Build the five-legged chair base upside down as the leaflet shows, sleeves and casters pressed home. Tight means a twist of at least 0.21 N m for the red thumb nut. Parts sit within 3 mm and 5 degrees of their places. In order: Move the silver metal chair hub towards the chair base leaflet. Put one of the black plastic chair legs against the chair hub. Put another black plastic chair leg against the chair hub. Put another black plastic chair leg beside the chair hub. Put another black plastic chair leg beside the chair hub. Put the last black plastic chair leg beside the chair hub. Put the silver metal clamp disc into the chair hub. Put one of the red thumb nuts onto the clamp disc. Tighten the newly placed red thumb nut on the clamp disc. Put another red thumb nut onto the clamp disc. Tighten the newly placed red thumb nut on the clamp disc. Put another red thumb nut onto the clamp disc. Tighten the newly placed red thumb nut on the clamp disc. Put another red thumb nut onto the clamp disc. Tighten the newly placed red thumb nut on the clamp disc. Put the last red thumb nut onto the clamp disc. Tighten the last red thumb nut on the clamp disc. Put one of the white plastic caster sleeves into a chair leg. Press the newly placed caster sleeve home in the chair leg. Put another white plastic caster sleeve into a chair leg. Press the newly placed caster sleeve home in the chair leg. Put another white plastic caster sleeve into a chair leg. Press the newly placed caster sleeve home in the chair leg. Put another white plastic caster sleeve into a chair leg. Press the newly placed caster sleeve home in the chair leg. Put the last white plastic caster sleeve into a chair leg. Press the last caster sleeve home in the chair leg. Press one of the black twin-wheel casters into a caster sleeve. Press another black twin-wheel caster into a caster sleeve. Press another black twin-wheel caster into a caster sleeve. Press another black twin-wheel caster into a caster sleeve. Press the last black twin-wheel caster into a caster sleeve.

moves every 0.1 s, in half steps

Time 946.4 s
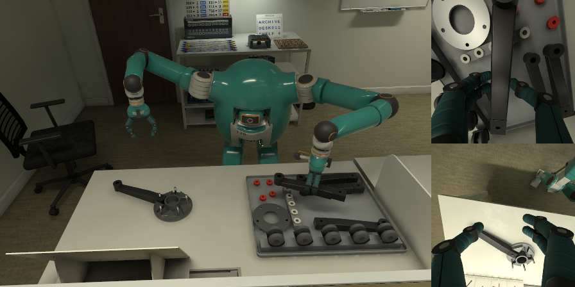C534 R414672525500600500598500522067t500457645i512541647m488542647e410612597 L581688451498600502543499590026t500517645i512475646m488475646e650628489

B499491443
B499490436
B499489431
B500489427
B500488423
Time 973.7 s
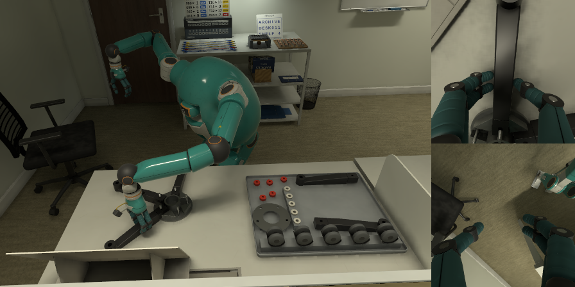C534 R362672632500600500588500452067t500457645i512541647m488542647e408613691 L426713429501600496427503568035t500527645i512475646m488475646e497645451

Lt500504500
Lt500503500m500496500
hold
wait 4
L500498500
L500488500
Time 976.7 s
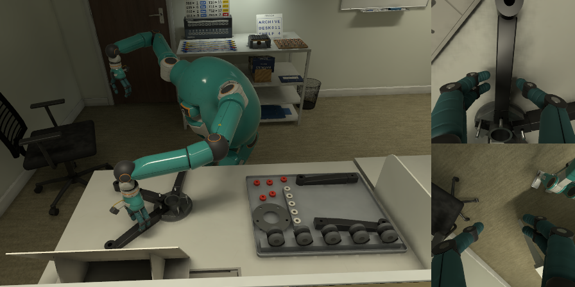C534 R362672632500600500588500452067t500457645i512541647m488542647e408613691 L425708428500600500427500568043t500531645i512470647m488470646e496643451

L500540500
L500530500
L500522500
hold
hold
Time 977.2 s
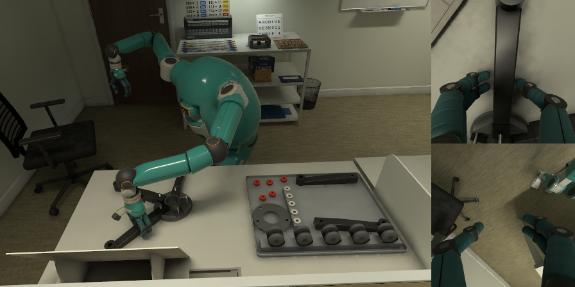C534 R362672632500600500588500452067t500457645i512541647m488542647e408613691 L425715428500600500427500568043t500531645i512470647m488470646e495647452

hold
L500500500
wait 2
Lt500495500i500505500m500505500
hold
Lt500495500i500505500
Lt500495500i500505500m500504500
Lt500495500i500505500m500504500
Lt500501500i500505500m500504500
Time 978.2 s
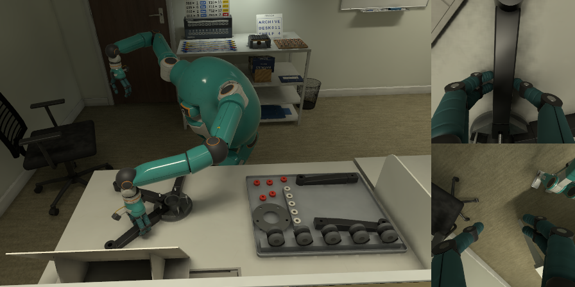C534 R362672632500600500588500452067t500457645i512541647m488542647e408613691 L425715428500600500427500568030t500524645i512477647m488476646e495647452

Lt500502500i500501500m500504500
Lt500494498i500504499m500503499
Lt500482494i500510497m500509497
Lt500473489i500518493m500516494
Lt500473488i500520492m500519493
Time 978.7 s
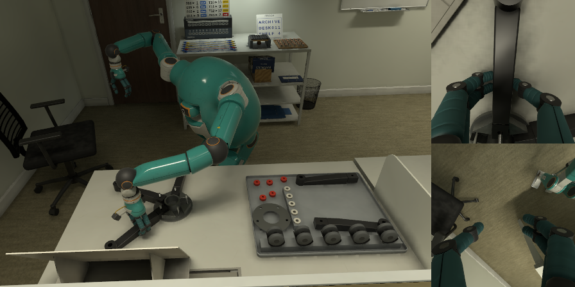C534 R362672632500600500588500452067t500457645i512541647m488542647e408613691 L425715428500600500427500568026t500521645i512479646m488478646e495647452

Li500521492
Lt500475489
hold
hold
hold
L501498497500498500500
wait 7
Lt500487496i500511497m500510497
Lt500501500i500501500m500501500
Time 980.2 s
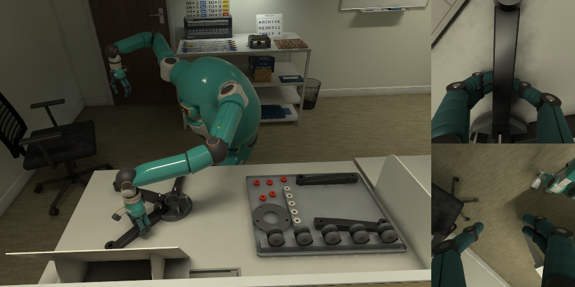C534 R362672632500600500588500452067t500457645i512541647m488542647e408613691 L425715428500600500426500567026t500522645i512479646m488478646e495647452

Lt500501500i500499500m500499500
Lt500502500i500497500m500497500
Lt500502500i500496500m500496500
Lt500506500i500493500m500494500
Lt500506500
hold
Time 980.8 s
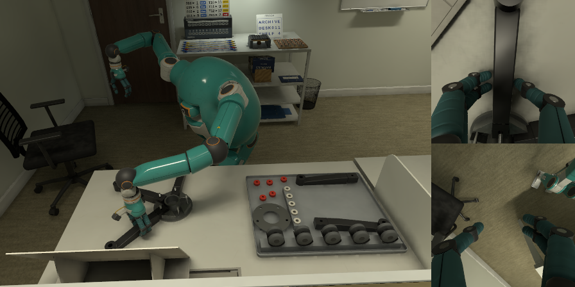C534 R362672632500600500588500452067t500457645i512541647m488542647e408613691 L425714428500600500426500567040t500529645i512472647m488472647e495646452

Lm500498500
hold
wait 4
L500494500
L500482500
L500470500
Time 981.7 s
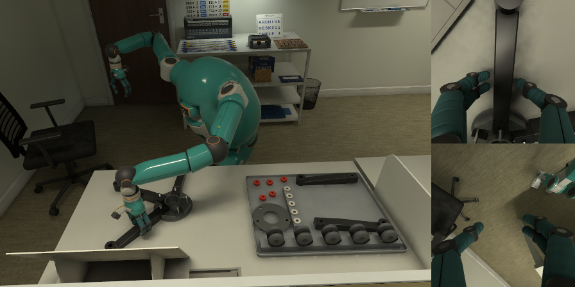C534 R362672632500600500588500452067t500457645i512541647m488542647e408613691 L425712428500600500426500567044t500531645i512470647m488470647e496646452

L501464502
L501470502
L500486500
hold
hold
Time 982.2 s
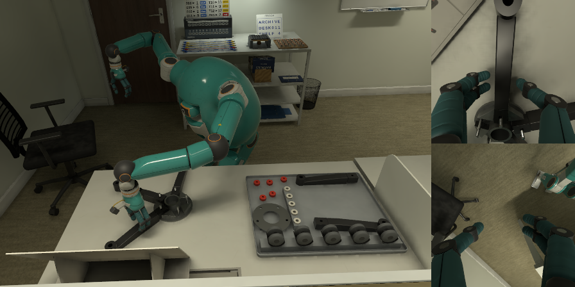C534 R362672632500600500588500452067t500457645i512541647m488542647e408613691 L425707428500600500426500567044t500531645i512470647m488470647e496643451

L512478500500504500500t500498500i500502500m500502500
L528456501500510500500t500494499i500505499m500504499
L557456503500518500500t500499500i500501500m500501500
L583466505500526500500
L596472505500532500500
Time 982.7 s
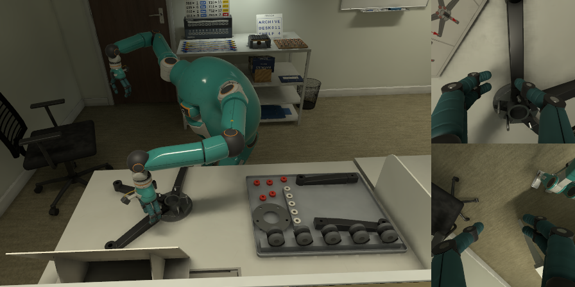C534 R362672632500600500588500452067t500457645i512541647m488542647e408613691 L440697429499600499438500579040t500529645i512472647m488472646e509638449

L596472505502532499500
L597476507502532499500m500499500
L597480507500532500500t500501500
L597488507499532498500
L599494506501534497500
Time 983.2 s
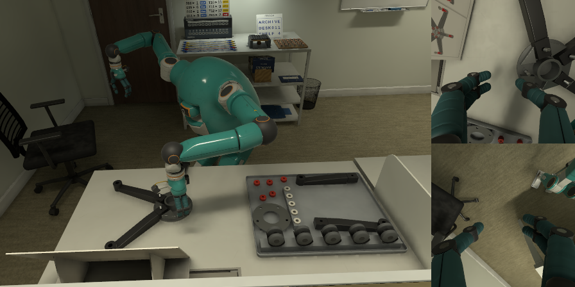C534 R362672632500600500588500452067t500457645i512541647m488542647e408613691 L467692430500600499466501594041t500530645i512471647m488471646e536628452

L600500505502534499500
L599504506500532500500
L599512506500532500500
L596516505502534499500
L591516505502532499500
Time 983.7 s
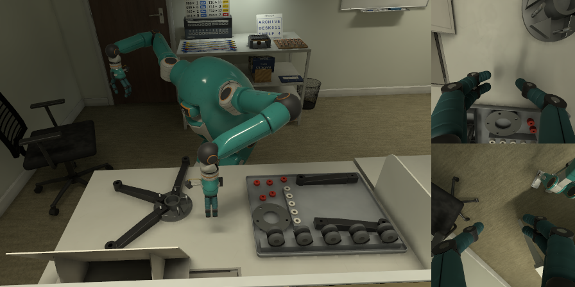C534 R362672632500600500588500452067t500457645i512541647m488542647e408613691 L494694432500600500497500600042t500530645i512471647m488471646e556614464

L583516502500528500500
L563512502500520500500
L540506503500514500500e517486518
L519504501
hold
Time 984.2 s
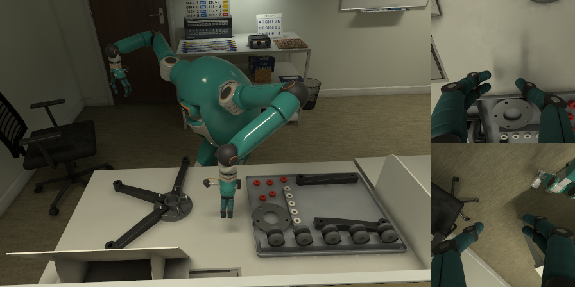C534 R362672632500600500588500452067t500457645i512541647m488542647e408612691 L506697433499600500511500599042t500530645i512471647m488471646e562606472

hold
hold
B500500501
B498502508
B496504520
B494507534
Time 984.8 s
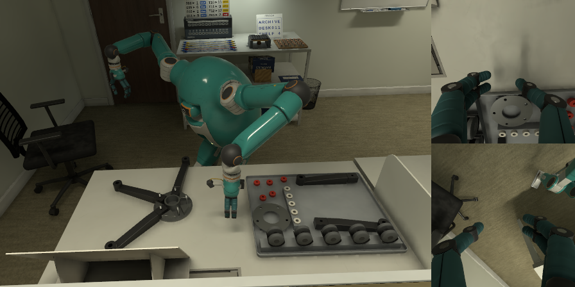C534 R362672629500600500589500454067t500457645i512541647m488542647e407612688 L512697433500600500508500600042t500530645i512471647m488471646e566606473

B492510547
B490512558
B488513566
B488514570
B488515571
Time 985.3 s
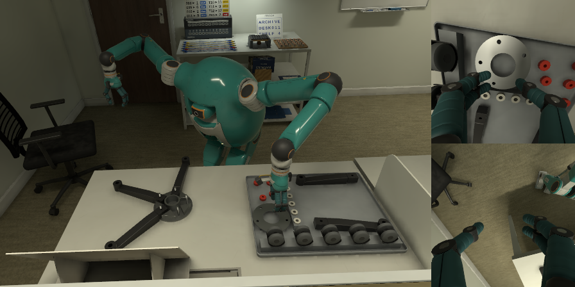C534 R365672598500600500597500475067t500457645i512541647m488542647e395612666 L555697440499600500485500599042t500530645i512471647m488471646e599606492

B487514570
B488513566
B490512559
B492510548
B493507537
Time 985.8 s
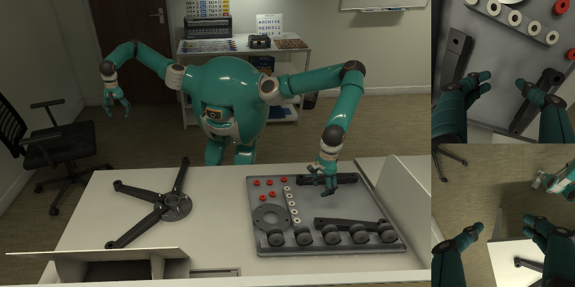C534 R376672566500600500600500499067t500457645i512541647m488542647e389612640 L598697459499600500462500593042t500530645i512471647m488471646e628606519

B496504523
B499502510
hold
hold
hold
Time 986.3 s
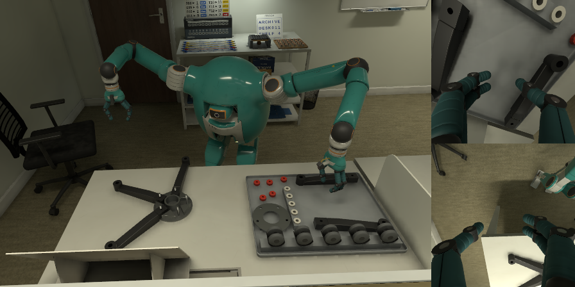C534 R379672561500600500600500503067t500457645i512541647m488542647e388612635 L604697463499600500458500591042t500530645i512471647m488471646e633606525

hold
hold
hold
L507502517500508500500
L517502539500516500500
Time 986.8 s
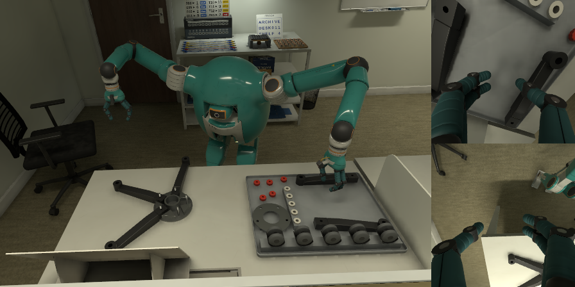C534 R379672561500600500600500503067t500457645i512541647m488542647e388612635 L606697465499600500462500593042t500530645i512471647m488471646e633606526

L524502557500524500500
L529504566500530500500
L532504571499532498500
L530504572499532498500
L527510563502528499500
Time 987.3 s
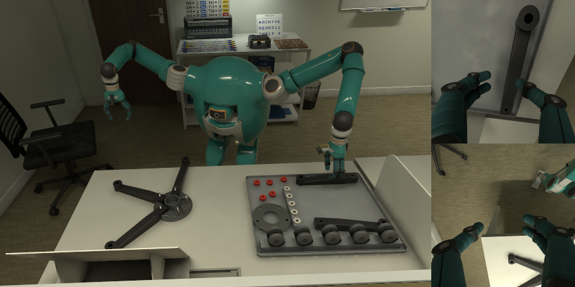C534 R379672561500600500600500503067t500457645i512541647m488542647e388612635 L614698484500600499490501599042t500530645i512471647m488471646e631595540

L522516549502522499500
L512518526502512499500e502500512
L503518510
hold
L500504500500500500500
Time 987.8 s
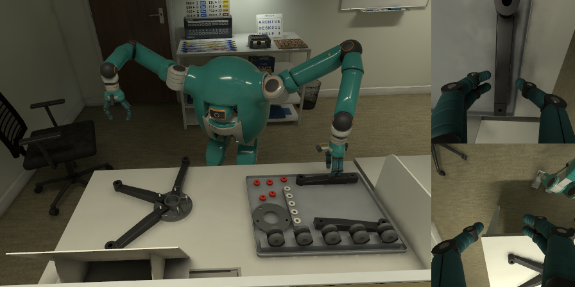C534 R379672561500600500600500503067t500457645i512541647m488542647e388612635 L616702489500600500498500600042t500530645i512471647m488471646e631594544

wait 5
L499500498
hold
hold
hold
L501518497
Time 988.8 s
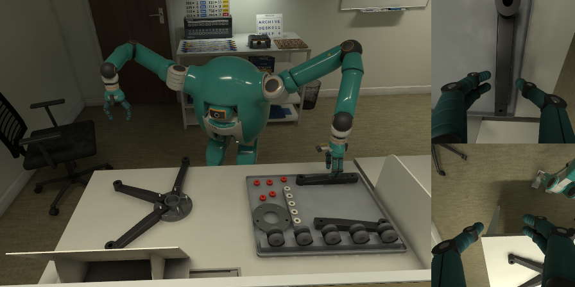C534 R379672561500600500600500503067t500457645i512541647m488542647e388612635 L616702489500600500498500600042t500530645i512471647m488471646e631595543

L501536497
L501540497
L500534500
L498526501
L500518500
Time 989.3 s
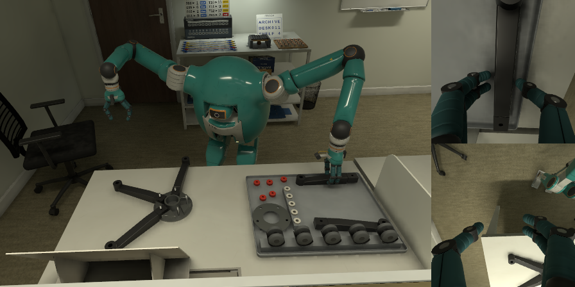C534 R379672561500600500600500503067t500457645i512541647m488542647e388612635 L616711489500600500498500600042t500530645i512471647m488471646e632598537

L500510500
hold
hold
hold
Lt500496500i500505500m500505500
hold
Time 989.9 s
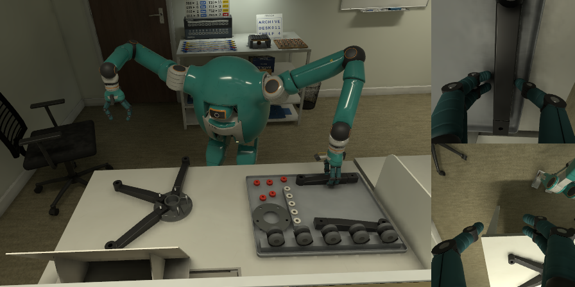C534 R379672561500600500600500503067t500457645i512541647m488542647e388612635 L616712489500600500498500600038t500528645i512473647m488473646e632599536

Lt500496500i500505500
Lt500496500i500505500m500505500
Lt500496500i500505500m500505500
Lt500496500i500505500m500505500
Lt500499500i500501500m500501500
Lt500489496i500509497m500508497
Lt500478491i500517493m500516494
Lt500470486i500523490m500522491
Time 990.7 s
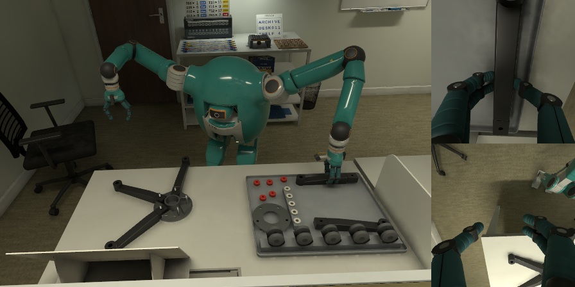C534 R379672561500600500600500503067t500457645i512541647m488542647e388612635 L616712489500600500498500600027t500523645i512480646m488479646e632599536

Lt500472487i500522491
Lt500472487i500522491
hold
Li500523491
hold
L500486500
L500464500
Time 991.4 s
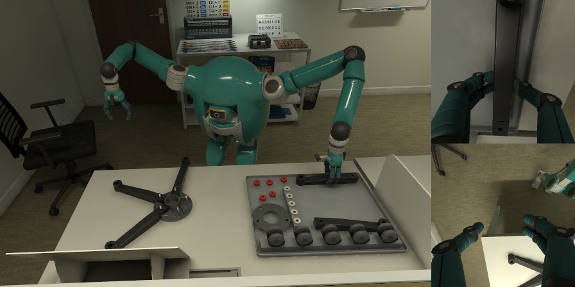C534 R379672561500600500600500503067t500457645i512541647m488542647e388612635 L616711489500600500498500600026t500522645i512480646m488479646e632598537

L495446498501498502500
L486440496501490502500
L475452491500480500500
L463476486500470500500
L455492484500464500500e504512482
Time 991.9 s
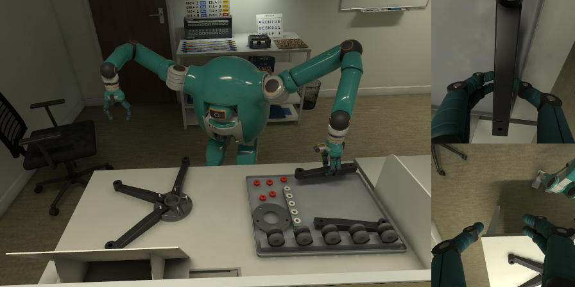C534 R379672561500600500600500503067t500457645i512541647m488542647e388612635 L610699487500600500483500599026t500522645i512480646m488479646e631594541

L452498483500464500500
L452496483500464500500
L453496485500462500500
L452496483498462501500
L452498483498462501500
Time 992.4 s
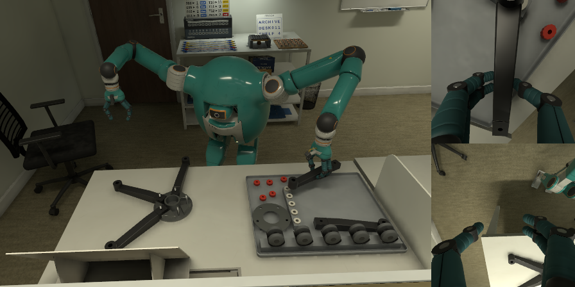C534 R379672561500600500600500503067t500457645i512541647m488542647e388612635 L597699482501600500450500587026t500522645i512480646m488479646e632599534

L452498483500462500500
L453496485500462500500
L453496485500462500500
L452496483500462500500
L452496483498462501500
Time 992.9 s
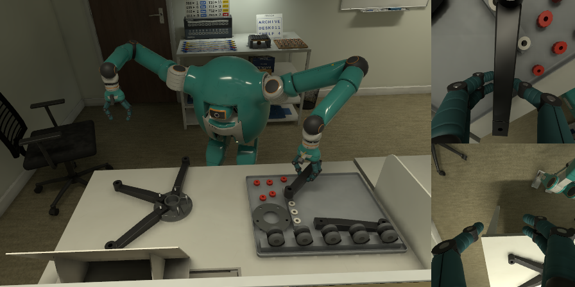C534 R379672561500600500600500503067t500457645i512541647m488542647e388612635 L584698477501600500423501564026t500522645i512480646m488479646e632606523

L451496486498462501500
L452496487500464500500
L452496487500462500500
L452496487500462500500
L452496487500462500500
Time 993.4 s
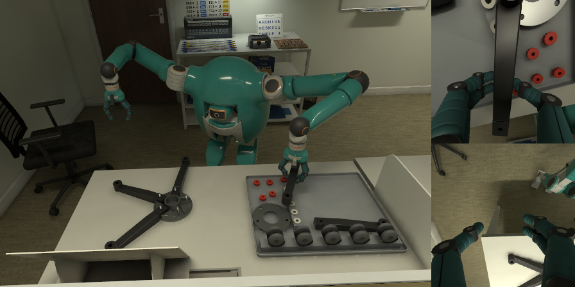C534 R379672561500600500600500503067t500457645i512541647m488542647e388612635 L571697474502600500405502532026t500522645i512480646m488479646e630616512

L451496490498462501500
L451498490498464501500
L451498490500464500500e476534456
L450496491500462500500e468530454
L451496493499462498500e467526456
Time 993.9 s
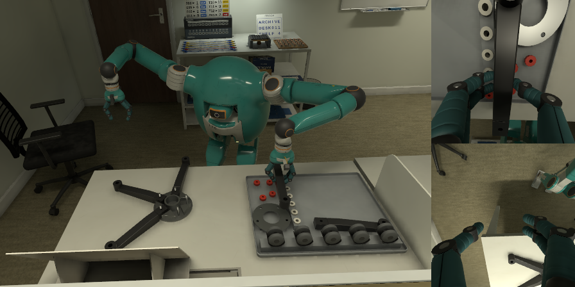C534 R379672561500600500600500503067t500457645i512541647m488542647e388612635 L557697471502600500400502497026t500522645i512480646m488479646e624626500

L451498495499462498500e469528460
L451496493498462501500
L451496493498462501500
L451496493500464500500
L450496495500464500500
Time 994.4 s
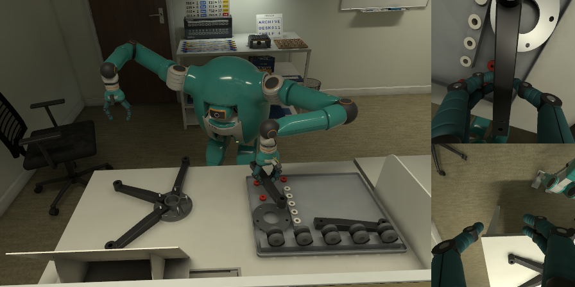C534 R379672561500600500600500503067t500457645i512541647m488542647e388612635 L544696469503600500407503462026t500522645i512480646m488479646e614634489

L451496497499462498500
L451496497497462499500
L449496498498462501500
L451496497500462500500
L451496497499462498500
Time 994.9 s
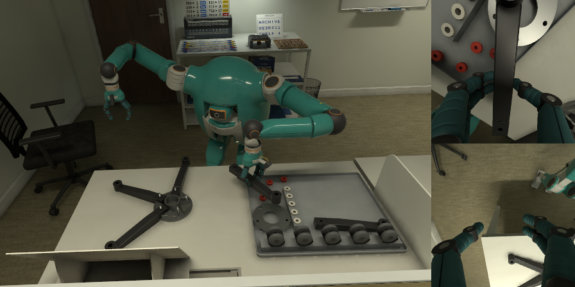C534 R379672561500600500600500503067t500457645i512541647m488542647e388612635 L530695468504600500427503432026t500522645i512480646m488479646e601639480

L450496495497464499500
L449496498498464501500
L449496498498462501500
L451498497497462499500
L451496497499462498500
